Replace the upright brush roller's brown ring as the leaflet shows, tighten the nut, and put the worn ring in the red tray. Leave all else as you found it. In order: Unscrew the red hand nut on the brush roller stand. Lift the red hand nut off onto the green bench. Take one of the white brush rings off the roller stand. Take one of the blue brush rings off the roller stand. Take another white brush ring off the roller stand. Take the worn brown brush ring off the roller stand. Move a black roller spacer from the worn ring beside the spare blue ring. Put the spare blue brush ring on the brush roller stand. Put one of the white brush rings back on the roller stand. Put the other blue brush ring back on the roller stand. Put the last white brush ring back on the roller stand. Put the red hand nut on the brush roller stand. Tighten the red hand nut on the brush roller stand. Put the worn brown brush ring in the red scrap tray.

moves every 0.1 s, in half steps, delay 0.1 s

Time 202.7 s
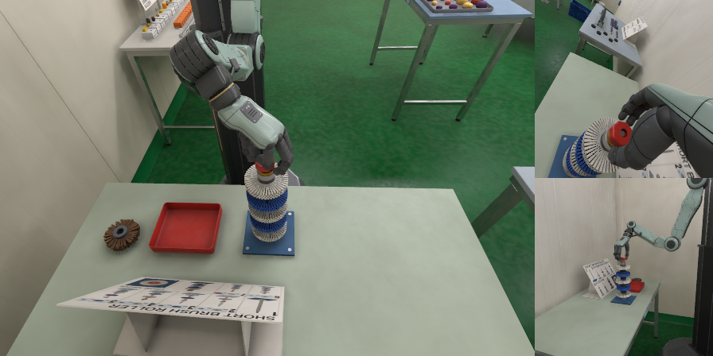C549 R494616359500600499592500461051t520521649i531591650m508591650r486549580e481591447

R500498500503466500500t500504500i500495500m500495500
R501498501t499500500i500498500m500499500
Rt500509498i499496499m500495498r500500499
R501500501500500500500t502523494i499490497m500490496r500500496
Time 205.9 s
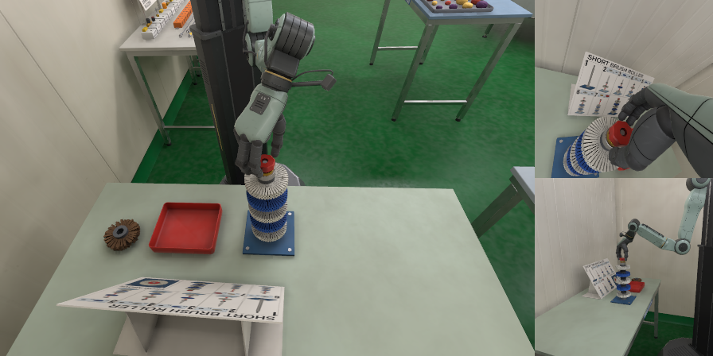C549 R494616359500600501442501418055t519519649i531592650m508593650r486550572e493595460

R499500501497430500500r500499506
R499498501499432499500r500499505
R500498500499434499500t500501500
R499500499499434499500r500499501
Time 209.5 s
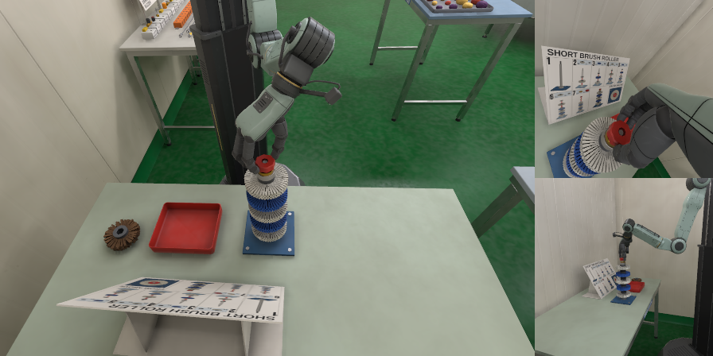C549 R494616359500600499409500460040t514526648i532585650m508585650r486552568e496593453

R501500499503494500500t502499500i500501500m500501500
R499500501501448499500t501499500i500502500m500501500
R500500503500422500500t501495500i500505500m500505500r500499501
R500500503500418500500t502493500i499507500m500507500r500498505
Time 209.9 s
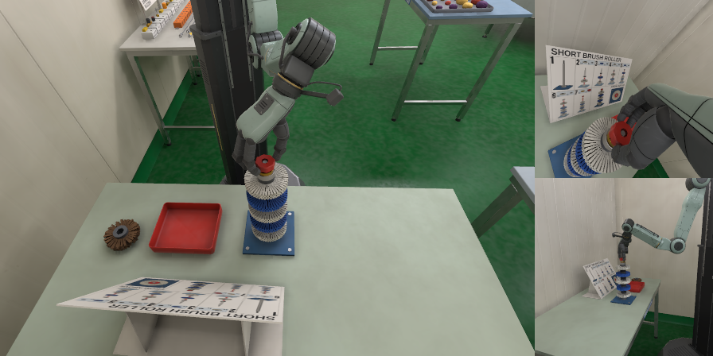C549 R494616359500600500417500445044t516524648i532587650m508587650r486552568e496593453

R500500500500420500500t503495500r500497508
R499500499499424499500t502498500r500498508
R500500500499428499500r500499506
R500500500499430499500t501503501i500499501m501498500r500500504
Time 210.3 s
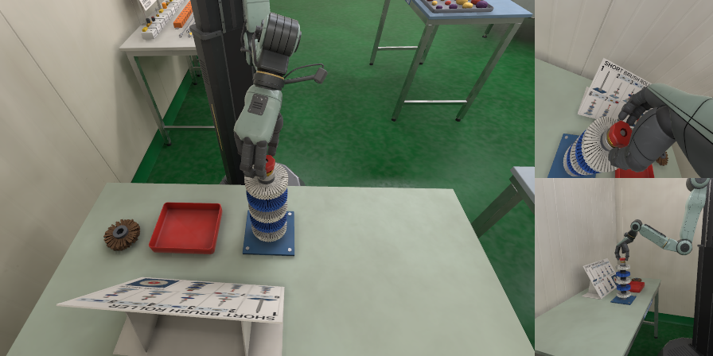C549 R494616359499600501462501408056t519518648i531593650m508594650r487549577e491596464

R499500501499430499500t501506501i500496501m501495500
R500500500499430499500t501509500i500492500m500492500r500500501
R500500500499436499500t500505500m500495500
R499498499499464499500t500504500i500494500m500494500
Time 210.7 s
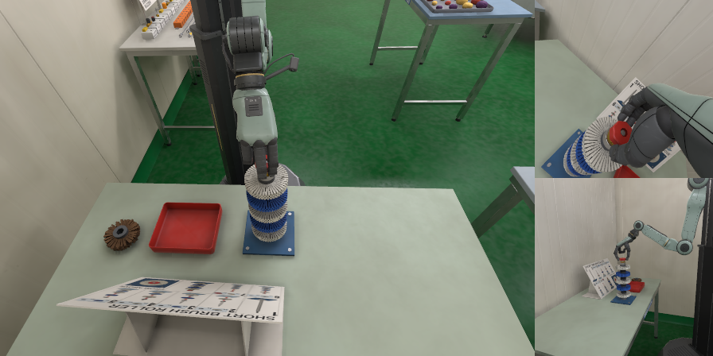C549 R494616359499600500514500401043t520525649i531587650m508587650r487549579e488596466

R499498499500488497500t500507499i499496500m500496499
Rt501522495i499490498m500491497r500500497
Rt503534489i498485495m499486494
R501500501500508500500t502526493i499488497m499489496r500500496
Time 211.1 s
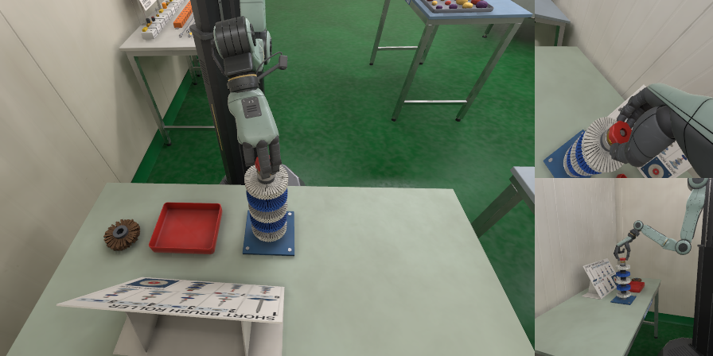C549 R494616359500600500525500403038t520527649i531584650m508585650r487549578e487596464

R501498499500532500500t501525493i498487497m500487496r500500497
R501498499500556500500t502523494i498488497m500488496r500500497
R500498500499566501500t504521495i498490498m500490497r500500497
R497498500499568501500t509518496i498492498r500501497
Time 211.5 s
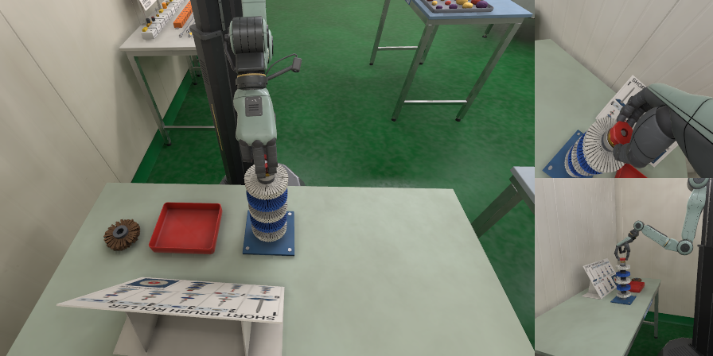C549 R494616359500600500495500400037t514528648i532583650m508585650r487549574e488596466

R496498499500566500500t510516497i498493499m500491498r500501497
R496498499500544500500t511515498r500501497
Rt512515497m500492498r500501497
R506498500t512514498m499494499
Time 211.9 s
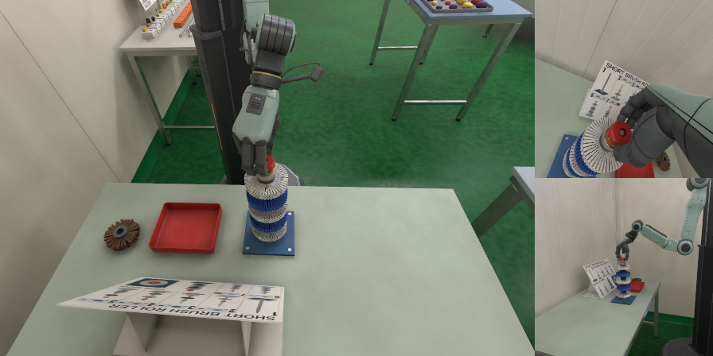C549 R493616359500600499459499409037t514527648i531584650m508584650r487550570e490596465

Rt511513498i498493498m499496499r500501498
Rt508510499i499495499m500497499
Rt503504500i500498500m500498500r500500501
Rt499500500i501500500m501500500
Rt499500500
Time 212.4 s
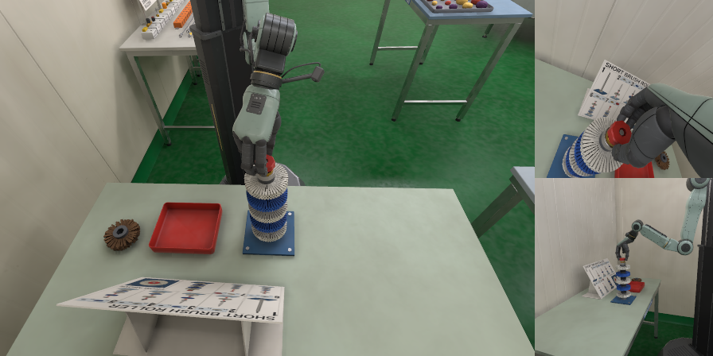C549 R493616359500600499458499409039t516526649i531585650m508584650r487551568e490596465

Rt500500499i500501500m500500499
R503502500t501499500m500500499
Rt501498500i499503500m500502500
Rt502494500i499507500m500506500r500499502
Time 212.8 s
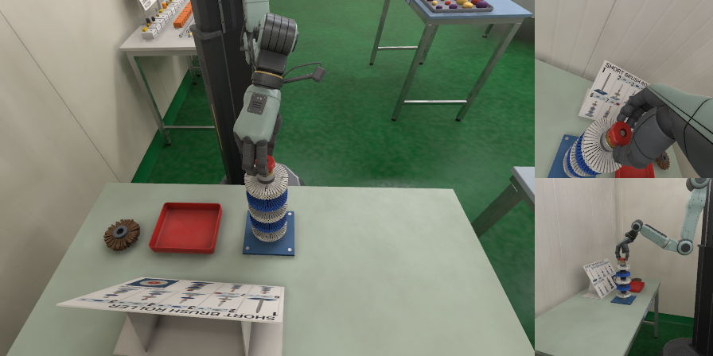C549 R494616359500600499458499409042t514525648i532586651m508586650r487551569e491596465

Rt503492500i499509500m500510500r500498506
Rt503491500i500510499m500511499r500499507
R497494500t503501500i500499499m500499500r500499507
R497474500t502500500i500499500m500499500
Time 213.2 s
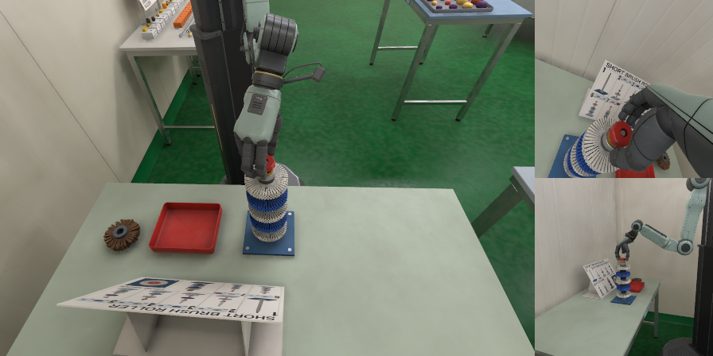C549 R494616359500600500459500409060t517516648i531595650m508596650r487549574e491596465

R497458500500502500500t501497500i500503500m500502500r500499503
R490460501t501492500i500508500m500508500
R479470501500502497500t500490500i500510500m500510500r500500501
R455494502500506494500t500489500i500511500m500511500
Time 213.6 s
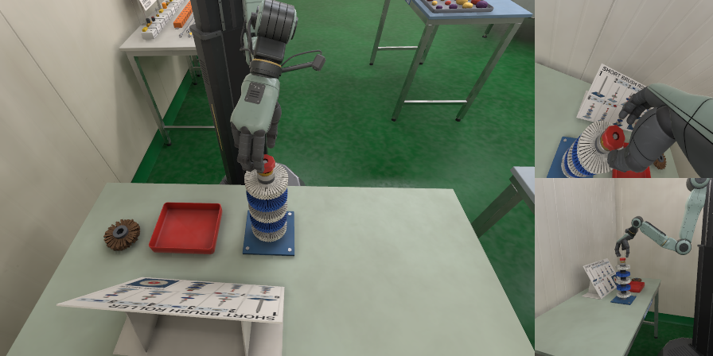C549 R493609359500600499458499409066t519513649i531598650m508598650r487548579e491595462

R428516503497508491500t500489500i500511500m500511500
R409528507494510491500t500489500i500510500m500511500
R401530507494510491500t500489500i500510500m500511500
R401530507493510490500t500490499i499508500m500510500
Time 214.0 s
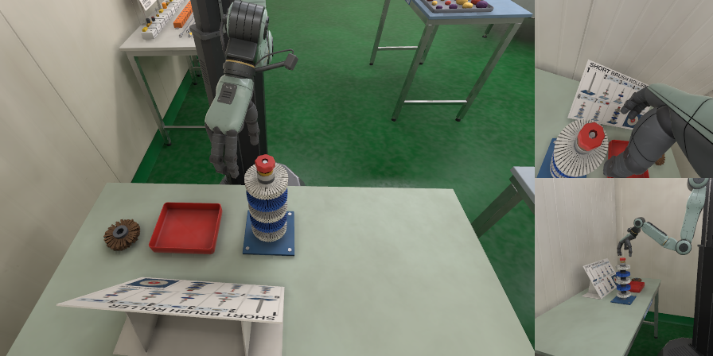C549 R478611359506600497453500412094t519499649i531613650m508613650r487548580e488596465

R400530506493512490500t500492499i500508499m500509500
R400532506494512491500i500506499m500506500
R401532507493512493500
R401532507493512493500
